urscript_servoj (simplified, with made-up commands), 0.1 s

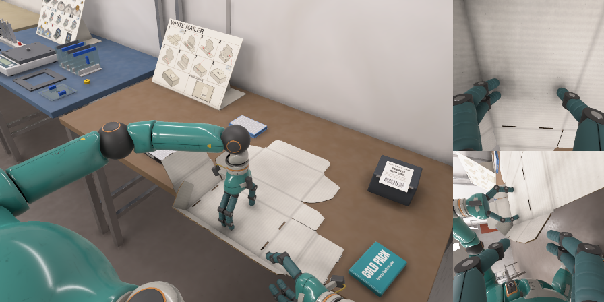R joints 121 139 -116 126 -16 49 -95, 364 -330 907, 42 80 -44, -21 -38 -90, 59, tips 0 -39 146, 12 37 146, -12 37 146. L joints 126 14 -73 57 -83 88 60, 517 -166 870, -4 -11 -99, 98 -18 -2, 93, tips 0 56 146, 12 -55 147, -12 -54 146. Torso joints 353. Base. Camera -74 -439 1577, 70 38 -60, 48 -87 1
right: servoj([2.1114, 2.4335, -2.0173, 2.1971, -0.2862, 0.8487, -1.6634])
right: rq_move(136)
right: set_thumb([0.000, -0.039, 0.146])
right: set_index([0.012, 0.037, 0.146])
right: set_middle([-0.012, 0.037, 0.146])
left: servoj([2.1957, 0.2372, -1.2781, 0.9885, -1.4472, 1.5409, 1.0493])
left: rq_move(67)
left: set_thumb([0.000, 0.056, 0.146])
left: set_index([0.012, -0.055, 0.147])
left: set_middle([-0.012, -0.054, 0.146])
set_torso([0.353])
set_base([0.000, 0.000, 0.0000])

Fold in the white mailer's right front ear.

right: servoj([2.1055, 2.3773, -1.9864, 2.2529, -0.2844, 0.7531, -1.6177])
right: rq_move(135)
right: set_index([0.012, 0.038, 0.146])
left: servoj([2.1772, 0.2280, -1.2851, 0.9766, -1.4479, 1.5324, 1.0353])
left: rq_move(72)
left: set_thumb([0.000, 0.054, 0.146])
left: set_index([0.012, -0.053, 0.148])
set_base([0.000, 0.000, 0.0001])
